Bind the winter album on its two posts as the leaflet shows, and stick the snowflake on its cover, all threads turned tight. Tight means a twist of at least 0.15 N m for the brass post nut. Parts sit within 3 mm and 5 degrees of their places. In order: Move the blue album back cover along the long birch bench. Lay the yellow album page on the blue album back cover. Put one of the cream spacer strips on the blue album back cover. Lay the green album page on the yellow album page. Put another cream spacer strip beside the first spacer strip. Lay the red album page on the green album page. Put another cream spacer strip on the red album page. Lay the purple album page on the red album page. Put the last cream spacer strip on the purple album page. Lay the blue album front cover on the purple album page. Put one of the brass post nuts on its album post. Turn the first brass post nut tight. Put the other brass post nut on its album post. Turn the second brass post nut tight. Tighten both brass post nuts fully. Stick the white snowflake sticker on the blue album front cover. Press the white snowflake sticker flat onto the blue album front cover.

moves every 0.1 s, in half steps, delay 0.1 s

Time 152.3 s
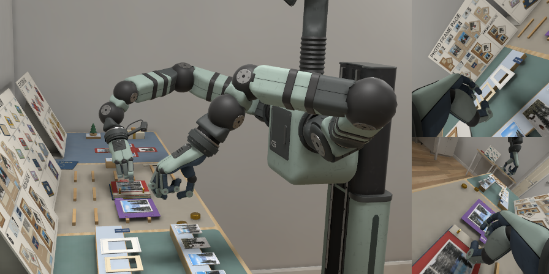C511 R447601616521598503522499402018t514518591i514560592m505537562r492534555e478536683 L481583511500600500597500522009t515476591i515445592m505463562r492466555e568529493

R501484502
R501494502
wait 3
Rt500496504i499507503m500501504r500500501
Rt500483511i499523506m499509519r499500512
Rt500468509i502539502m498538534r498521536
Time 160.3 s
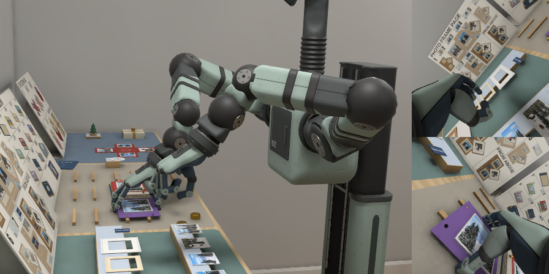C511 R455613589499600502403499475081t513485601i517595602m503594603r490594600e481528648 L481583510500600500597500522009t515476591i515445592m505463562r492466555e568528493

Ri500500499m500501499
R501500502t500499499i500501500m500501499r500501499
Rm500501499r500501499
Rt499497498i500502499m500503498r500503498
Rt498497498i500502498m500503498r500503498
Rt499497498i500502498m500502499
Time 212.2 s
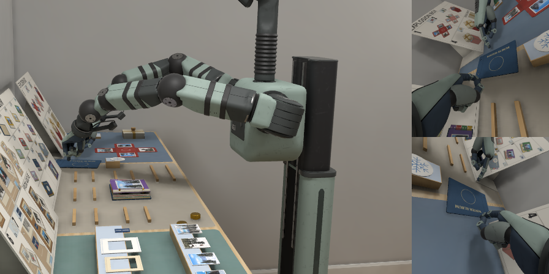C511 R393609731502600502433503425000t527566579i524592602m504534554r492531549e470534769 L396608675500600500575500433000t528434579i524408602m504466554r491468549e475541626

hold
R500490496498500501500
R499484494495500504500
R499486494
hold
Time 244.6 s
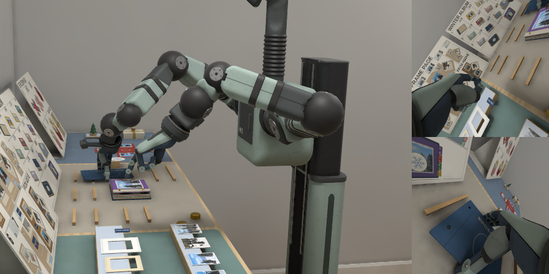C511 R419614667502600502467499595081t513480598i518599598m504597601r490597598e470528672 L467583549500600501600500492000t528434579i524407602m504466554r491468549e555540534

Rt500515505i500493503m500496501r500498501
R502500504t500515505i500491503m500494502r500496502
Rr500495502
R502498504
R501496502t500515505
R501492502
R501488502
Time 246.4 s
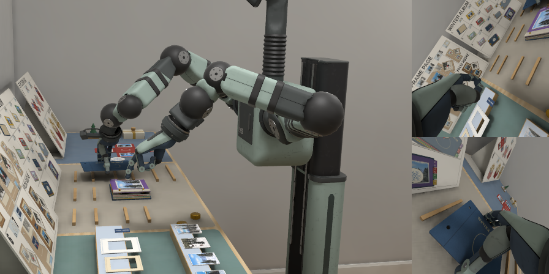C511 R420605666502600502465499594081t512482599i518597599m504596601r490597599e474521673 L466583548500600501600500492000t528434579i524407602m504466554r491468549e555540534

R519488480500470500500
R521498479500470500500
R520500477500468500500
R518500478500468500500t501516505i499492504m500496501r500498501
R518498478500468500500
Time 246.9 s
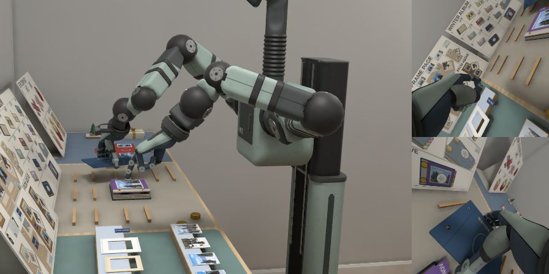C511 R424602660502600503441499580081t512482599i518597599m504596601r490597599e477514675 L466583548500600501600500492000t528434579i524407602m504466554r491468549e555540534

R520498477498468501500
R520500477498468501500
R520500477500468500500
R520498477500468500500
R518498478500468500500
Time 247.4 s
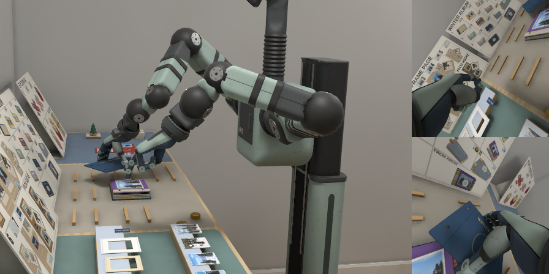C511 R429602654501600503420499560081t513482599i517597600m503596601r490597599e480509676 L467583549500600501600500492000t528434579i524407602m504466554r491468549e555540534

R518498478500468500500
R520500477500468500500
R520498477500468500500
R518498478500468500500
R518498478500468500500t499515504i500491503
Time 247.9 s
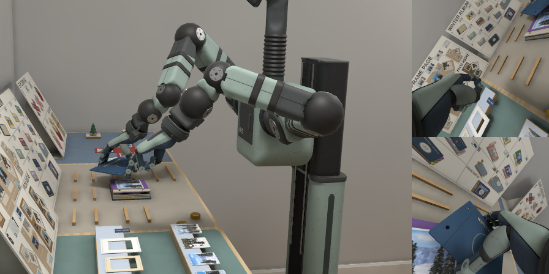C511 R434602647500600503406499534081t513482599i517597600m503596601r490597599e483506677 L467583548500600501600500492000t528434579i524407602m504466554r491468549e555540534

R518500478500468500500
R520500477500468500500
R520498477500468500500
R520498477500466500500
R518498478499466498500
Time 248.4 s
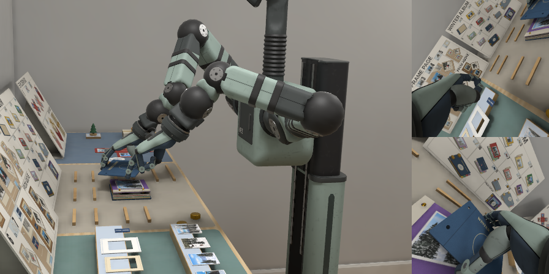C511 R438602641499600503400499505081t513483599i518597599m503596601r490597599e485504679 L467583548500600501600500492000t528434579i524407602m504466554r491468549e555540534

R518500478499468498500
R519498480498470501500
R517500481498472501500
R512508488500480500500
R506518495500490500500
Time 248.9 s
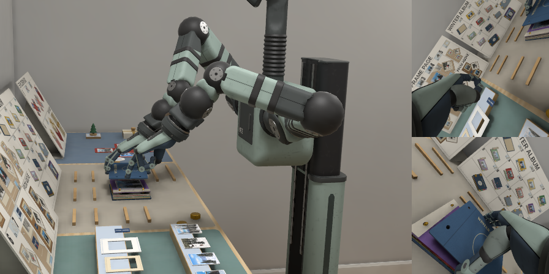C511 R443603635498600502403499477081t513483599i518597599m503596601r490597599e484503681 L467583548500600501600500492000t528434579i524407602m504466554r491468549e555540534

R504514498500496500500
hold
hold
hold
R502500504t498515505i500490504m501495501
R503500501
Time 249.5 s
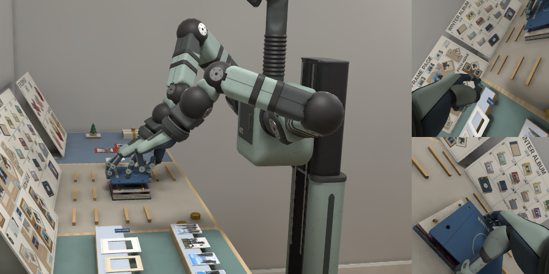C511 R443605634498600502403499474081t512482599i518597599m504596601r490597599e483504680 L467583549500600501600500492000t528434579i524407602m504466554r491468549e555540534

R505500493
R507502483498502501500
R510506480499504503500e497516479
R509508482t501516505e491518482
R504508489e487518491
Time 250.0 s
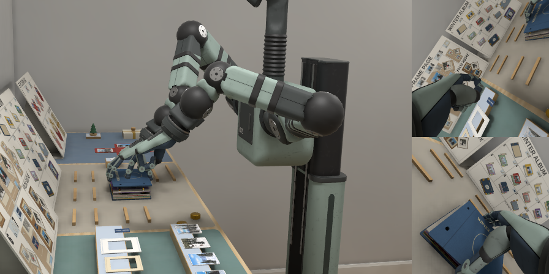C511 R445606630497600502403498476081t511482599i518597600m504596601r490597599e483506677 L467583548500600501600500492000t528434579i524407602m504466554r491468549e555540534

R502508499e486516498
R501508502e488514499
R502508504
R501508502
R501510502
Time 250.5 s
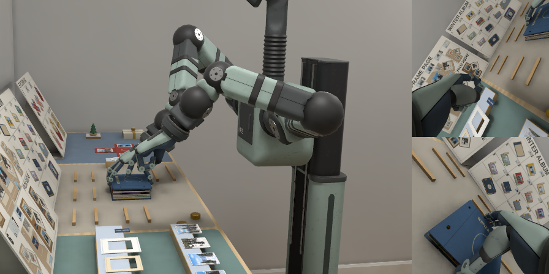C511 R445609629497600502403498476081t512482599i518597600m504596601r490597599e481509677 L467583549500600501600500492000t528434579i524407602m504466554r491468549e555540534

Rt501516505i499490503m499496501r499499500
hold
hold
R504490503
R504480503
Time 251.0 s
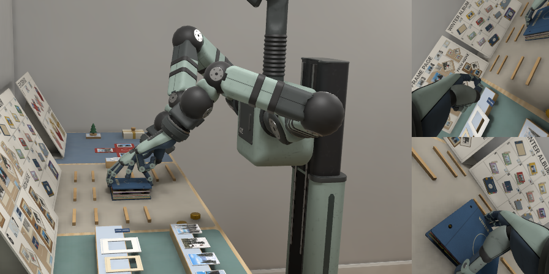C511 R445609629498600502403498476081t512482599i517597599m503596601r489597599e481509677 L466583548500600501600500492000t528434579i524407602m504466554r491468549e555540534

R503474501
R501474502
R501484502r501500500
hold
hold
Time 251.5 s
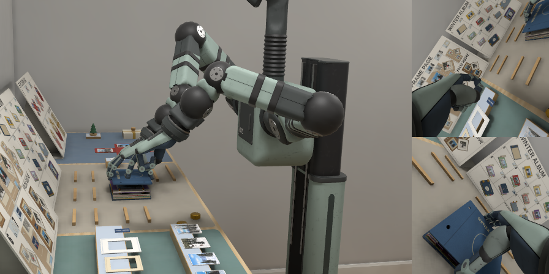C511 R445605629497600502403498476081t513482599i517597599m503596601r490598598e482506678 L467583549500600501600500492000t528434579i524407602m504466554r491468549e555540534

R500488504
R500482509503500501500
R495488522505502502500
R493502532509502500500
R494512525507500501500
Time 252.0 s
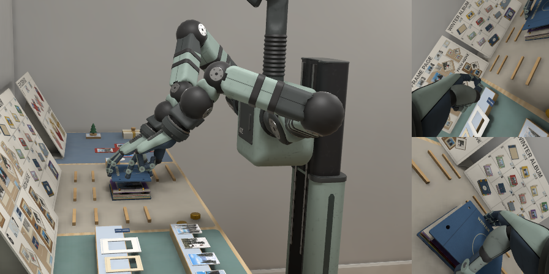C511 R444603633497600506403498477081t513482599i517597599m503596601r490598598e483505680 L467583548500600501600500492000t528434579i524407602m504466554r491468549e555540534

R498518514503500501500t499516505i500490504m501496501
hold
hold
hold
R504500489
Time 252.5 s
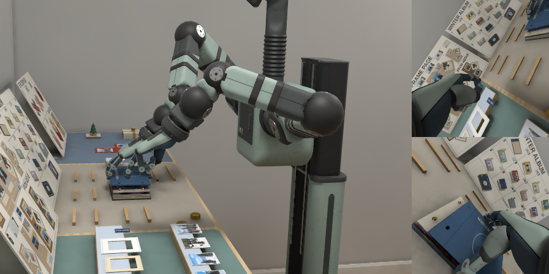C511 R443606635497600507403498477081t512482599i518597599m504597601r490598598e482506679 L467583548500600501600500492000t528434579i524407602m504466554r491468549e555540534

R507500477
R508502474501500502500e499514479
R508504479e492518484
R504508489e487518491
R501510497498500501500e486516498
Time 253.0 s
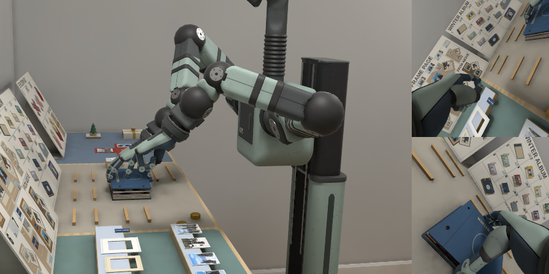C511 R444607629496600508403498477081t512482599i518597599m504597601r490598598e481509675 L467583548500600501600500492000t528434579i524407602m504466554r491468549e555540534

R501510502e488514499
R502508504
R502508504t501515505i500489504m499495501r499499500
R501508502
R501506502
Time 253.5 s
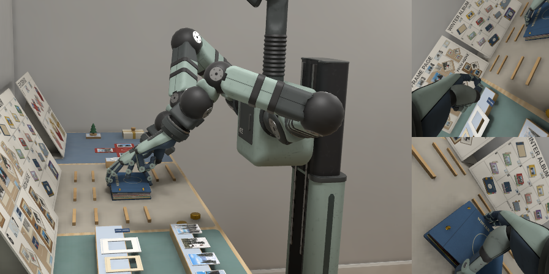C511 R444610629496600507403497477081t512482599i518597599m503596601r489598598e480511675 L467583548500600501600500492000t528434579i524407602m504466554r491468549e555540534

hold
hold
hold
Rt500508503i500495502m500498500
Rt499500500i500500501m500500501e490508503
R503490501t500499500i500501500m500501500r500501500e486506509
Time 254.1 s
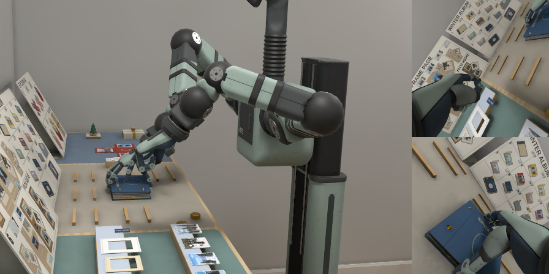C511 R444610629496600507403497477081t512481599i518598599m503597601r489598598e479512675 L467583548500600501600500492000t528434579i524407602m504466554r491468549e555540534

R503476501t500499499i500500499m500501499r500501499e492498515
R502460504t499500500i500500499r500502499
R502450504t500499499i500501498m500501498r500502498
R504454503t499497498i500504498m500504497r500504497
R503468501i500503498
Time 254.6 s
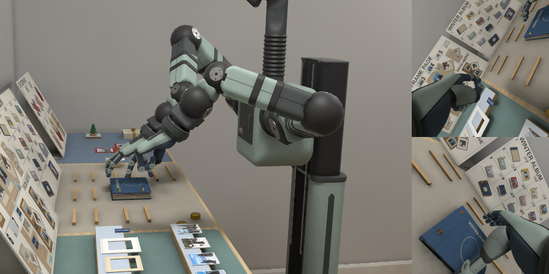C511 R444601629495600507403497477081t512479598i518599598m503599599r489600596e480507680 L467583549500600501600500492000t528434579i524407602m504466554r491468549e555540534

R501482502
Rt501499499
Rm500501500r501500500
hold
B500499500
B497491500
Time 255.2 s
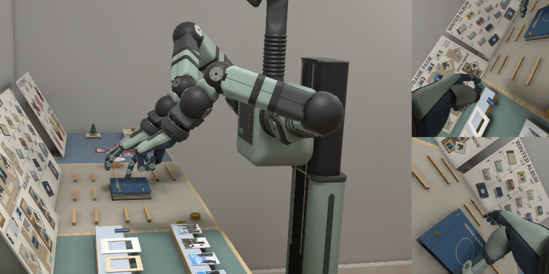C511 R444598629496600507403497477081t512477596i518601596m503602598r490602594e481506681 L467583549500600501600500492000t528434579i524407602m504466554r491468549e555540534

B491478500
B485463500
B482454500
B481451500
B483456500
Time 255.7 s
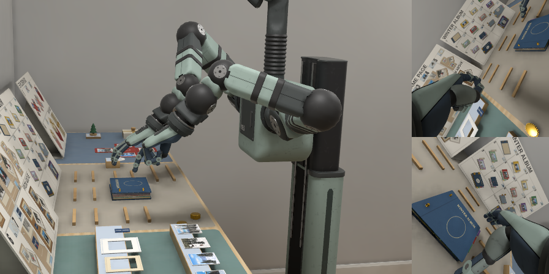C511 R447598650495600506403497477081t512477596i518601596m503602598r490602594e483506701 L470582569500600500600500492000t528434579i524407602m504466554r491468549e558539554

B487466500
B493482500
hold
hold
hold
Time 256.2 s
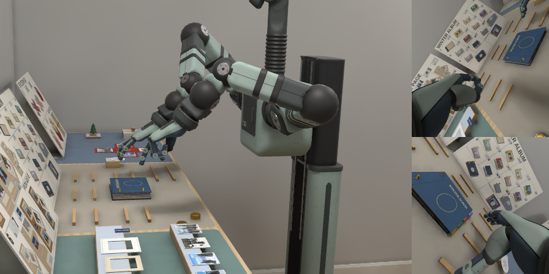C511 R449599659496600507403497477081t512477596i518601596m503602598r490602594e485506710 L471583578500600501600500492000t528434579i524407602m504466554r491468549e559540564

hold
hold
hold
hold
hold
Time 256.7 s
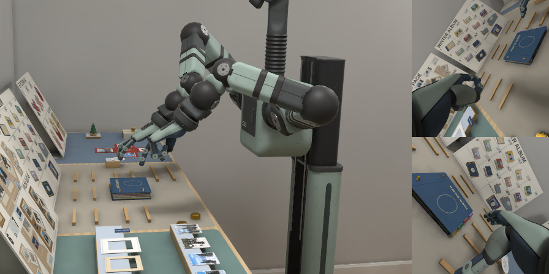C511 R449598659495600507403497477081t512477596i518601596m503602598r490602594e485506710 L471582578500600500600500492000t528434579i524407602m504466554r491468549e559540564

Rt501500500
R502498504t518508503i501504498m500502500r500501500
Rt542534503i502509495m500507499r499505498
Rt552561491i503515489m500519494r498510495
Rt536579474i503511491m500522489r496515490
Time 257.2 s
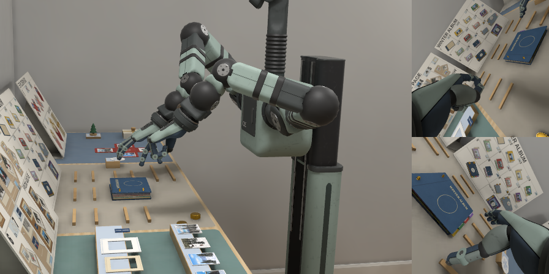C511 R449598659496600507403497477081t553505599i520610591m503612596r489608592e485506710 L471583578500600501600500492000t528434579i524407602m504466554r491468549e559540564

Rt500579463i502507493m501515491
Rt480555472i502506494
Rt482527486i501504496r499502498
Rt490507498i501498502m500491508r500499501
Rt493495509i501488511m500454519r501476515
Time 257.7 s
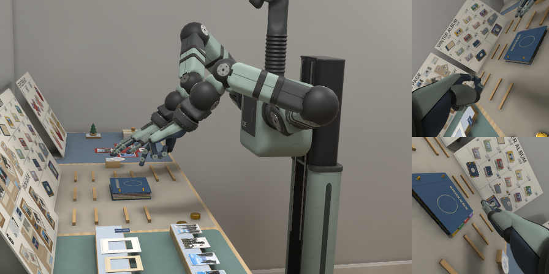C511 R449598659496600507403497477025t552584563i522619583m504625589r486619584e485506710 L471583578500600501600500492000t528434579i524407602m504466554r491468549e559540564

Rt488488514i502482515m500416498r504431509
Rt481484513i502480514m501421462r506416474
Rt482488508m502455449r505442451
Rt488493503i500492504m501489466r502480457
Rt494497501i500494502
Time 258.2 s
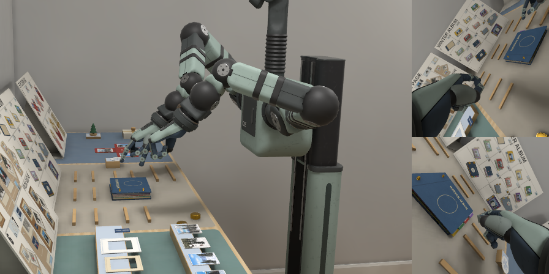C511 R449598659496600507403497477000t530568579i525596600m505534558r492531555e485506710 L471583578500600501600500492000t528434579i524407602m504466554r491468549e559540564

Rt498498500m500500496
Ri500498501r500500498
Lt499507508i500501500m500501504
Lt496529523i498502501m500499522r500500501
Lt492553527i497502502m500475546r500499503
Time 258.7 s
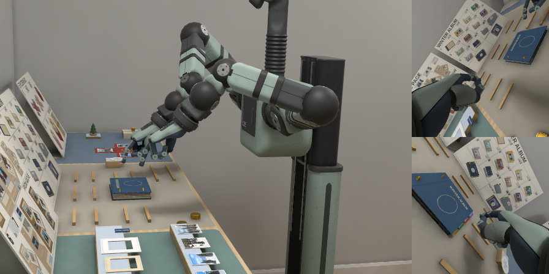C511 R449598659496600507403497477000t528566579i525593602m505534554r492531549e485506710 L471583578500600501600500492000t527442588i523408602m504468560r491468550e559540564

Lt489562517i497502502m501455545r500499504
Lt488551503i498502501m501446527r500499504
Lt492530496r500499504
Lm500482500r500499502
hold
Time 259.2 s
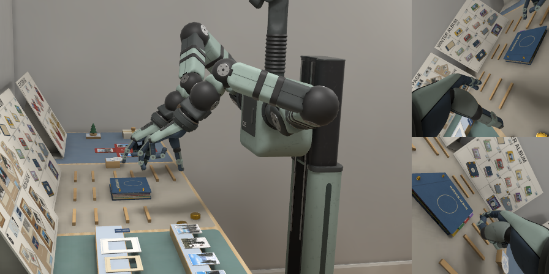C511 R449598659496600507403497477000t528566579i525593602m505534554r492531549e485506710 L471583578500600501600500492080t513508604i520413605m505412605r491467555e559540564

Lm500498500
hold
Lt499497501i500499500m500501500
R501498502498496501500 L508502503500498500500t499491501i500503500m500504500
R501498502498492501500 L520510504500496500500t500488501i500507500m500507500
R499498503499486503500 L535524503498494501500t500487500i500509500m500510500
R496498502497478504500 L548536504498490501500t500489500i500510500m500511500
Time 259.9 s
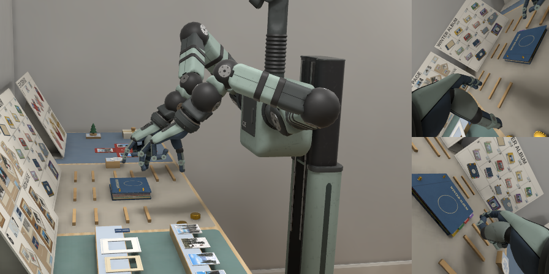C511 R449598659495600506404497473000t528566579i525593602m505534554r492531549e484506712 L473584578500600501600500494070t513500605i520419606m505416605r491467555e562544563

R495500503495472504500 L564546505500486500500t500489500i500510500m500511500
R493500503495466504500 L575554504500484500500i500511500m500511500e551594505
R495500503495462504500 L568558503500484500500t500494500i500506500m500511500e557576513
R495498503493462503500 L554560501499488498500i500504500m500505500e550546516
R493500503493462503500 L530550503497492499500t500501500i500501500e539528512
